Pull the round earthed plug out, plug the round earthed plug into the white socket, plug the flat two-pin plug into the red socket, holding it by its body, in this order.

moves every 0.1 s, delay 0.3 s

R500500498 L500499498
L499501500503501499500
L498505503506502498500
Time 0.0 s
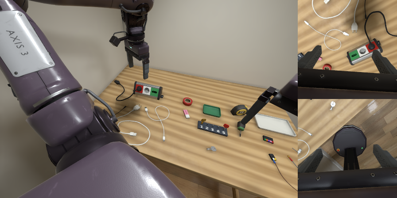C545 R563559277500600500558500419110e575492202 L488575369500600500442500581110e434498315

R499499498 L497510506510503497500
L496514509515505496500
L496516511517510497500
L496517511518517500500
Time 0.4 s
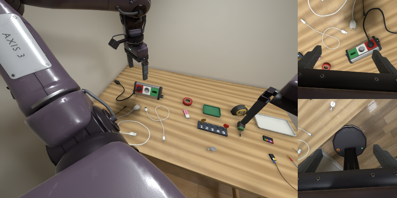C545 R563559277500600500558500419110e575492202 L487578371503600509444495583110e429502314

L496516511518523504500e482515494
L496515510517527507500e484516497
L496515509517530509500
L496515509517531510500
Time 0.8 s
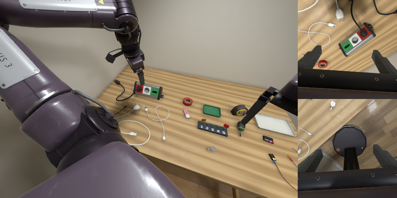C545 R564559277500600500558500419110e575492202 L486585377509594533466472590110e419509311

L495514509516530511500e490507491
L495514508516530513500e489513495
L495515508515529516500e493509498
L496515508515528518500
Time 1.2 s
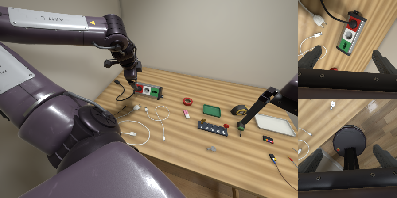C545 R564559277500600500558500419110e575492202 L484593381516585550514448584110e413513307

L496515509515527519500
L496515508515527519492
L495514507515527520500
L494514507515527521471
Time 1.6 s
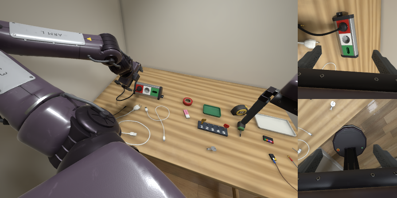C545 R564559277500600500558500419110e575492202 L483600386519576562560441554110e412514306

L495516508514526521500
L495516508513524522460
L495515507512522522464
L496514506511519519466
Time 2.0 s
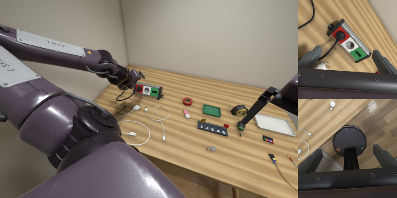C545 R564559277500600500558500419110e575492202 L481607390523568569590458511099e413513308

L497511505509516516500
L497508504507513513490
L498506502505510510500
L498504500504507507500
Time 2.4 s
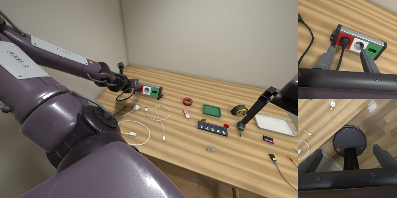C545 R564559277500600500558500419110e575492202 L479614393525563573597488478051e416514313

L499502500503504504500
hold
hold
hold
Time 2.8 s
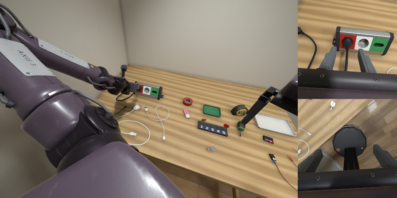C545 R564559277500600500558500419110e575492202 L478616395526562574594500466046e418514315

hold
hold
L500498497
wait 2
L500500500
L502507506
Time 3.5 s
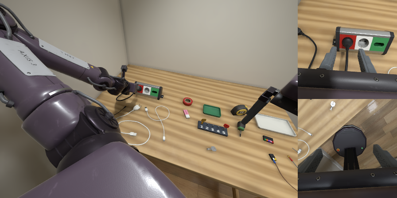C545 R564559277500600500558500419110e575492202 L478616394526562574594501466046e418514315

L505516512
L507523518
L508525520500500499500
L507522518
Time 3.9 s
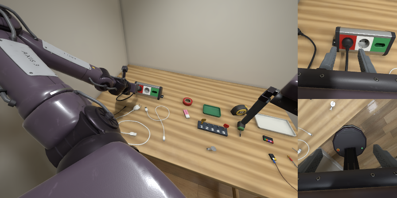C545 R564559277500600500558500419110e575492203 L479620398526562574594501466046e418518319

L506518515
L504512510500500500500
L503507507
L502504506
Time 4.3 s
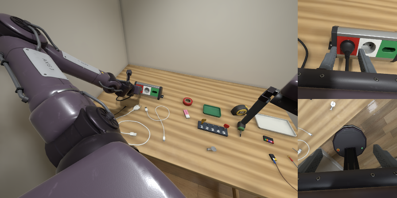C545 R564559277500600500558500419110e575492202 L483630406527562574594500466046e420528328

L502504506
hold
hold
L500499500
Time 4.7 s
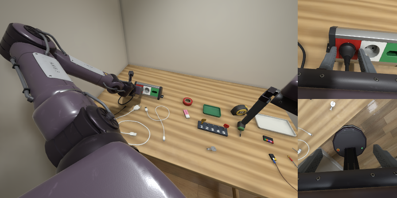C545 R564559277500600500558500419110e575492202 L484633410527562574594500466046e421532331

L500499500500500500460
L500499499500500500460
L500499500501500500460
hold
hold
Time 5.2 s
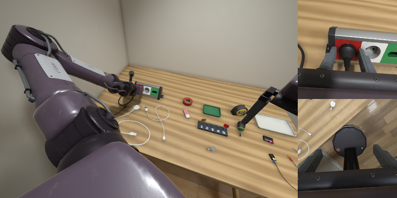C545 R564559277500600500558500419110e575492202 L484634410527562574594500466046e421533331

L500499499500500500464
hold
hold
hold
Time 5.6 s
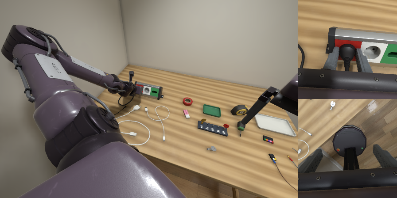C545 R564559277500600500558500419110e575492202 L484634410527562574594500466035e421533331

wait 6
L500498498
L503498496
L505497495
L496497498
L489497500
L499497497
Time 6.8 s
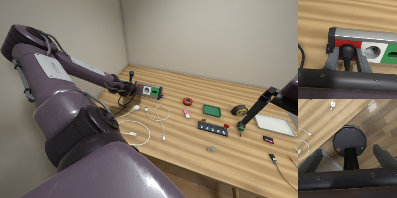C546 R564559277500600500558500419110e576492202 L484633409526562574594500466035e421532331

L509497494
L500497497
L490497500
L498497497
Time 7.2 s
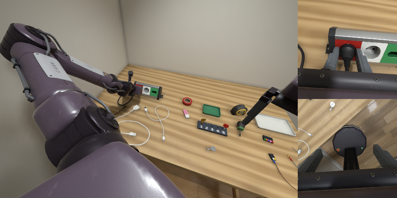C545 R564559277500600500558500419110e575492202 L483633409526562574594500467035e420533331

R501500497 L509497494
L501497497
L490497500
L498497498
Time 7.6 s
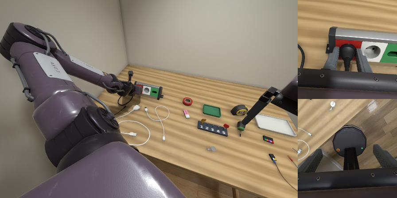C545 R564559277500600500558500419110e575492202 L483633409526562574594500467035e420532331

R500499498 L509497494
R498499499 L501497497
L490498501
R501500497 L498497498
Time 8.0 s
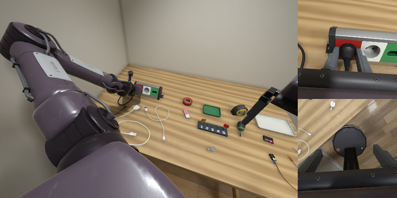C545 R564559277500600500558500419110e575492202 L483633409526562574594500466035e421532331

L509497495
L501497498
R499499498 L490497501
L498497498
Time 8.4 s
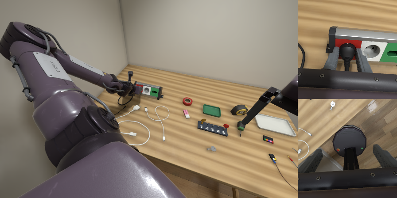C545 R564559277500600500558500419110e575492202 L483633409526562574594500466035e421532331

L509497495
L501497498
L490497501
L498497498
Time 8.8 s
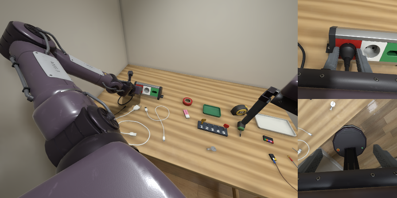C545 R564559277500600500558500419110e575492202 L483633409526562574594500466035e421532331

L509497495
L501497498
L490497501
L498497498
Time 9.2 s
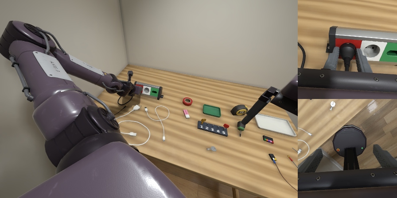C545 R564559277500600500558500419110e575492202 L483633409526562574594500466035e421531331

L510497495
L508498496
L500498499500502498510
L498498499500502498505
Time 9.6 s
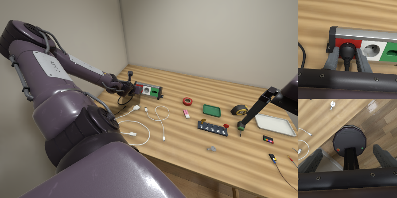C545 R564559277500600500558500419110e575492202 L483633408526562574594500466035e421531331

L499498500
hold
hold
L499499499
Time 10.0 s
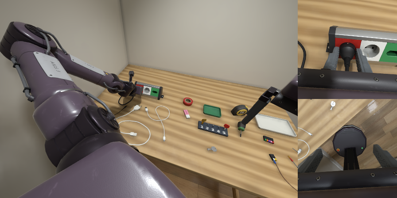C545 R564559277500600500558500419110e576492202 L484633408526562574594500467035e421531331

hold
L500501501
L501502503
hold
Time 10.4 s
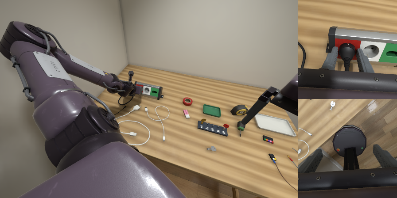C545 R564559277500600500558500419110e575492202 L484633409527562574594499466040e421531331

L501500500
L500499500501500500460
hold
L500499499500500500500
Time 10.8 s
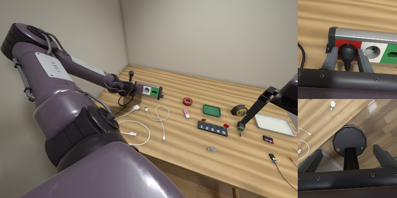C545 R564559277500600500558500419110e575492202 L484633410527562574594499466040e421532331

hold
hold
hold
hold
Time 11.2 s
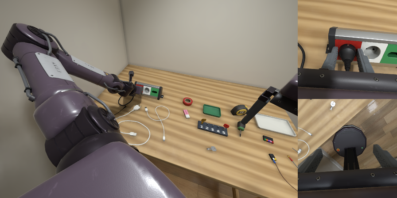C545 R564559277500600500558500419110e575492202 L484633410527562574594499466036e421532331

hold
L500498498
L503497497
L505497496
L496497498
L489497501e497499497
L499497497
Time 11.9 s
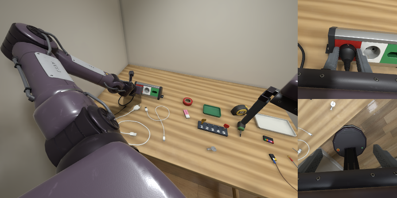C546 R564559277500600500558500419110e576492202 L484633409526562574594500467035e421532331

L509497494
R498500499 L501497497
L490497500
R502500496 L498497497
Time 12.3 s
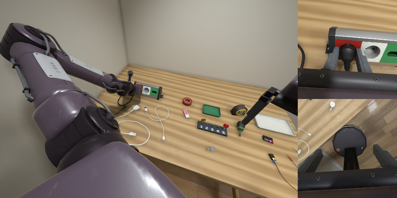C545 R564559277500600500558500419110e575492202 L483633409526562574594500467035e420532331

L509497494
L500497497
L489497501
L498497498
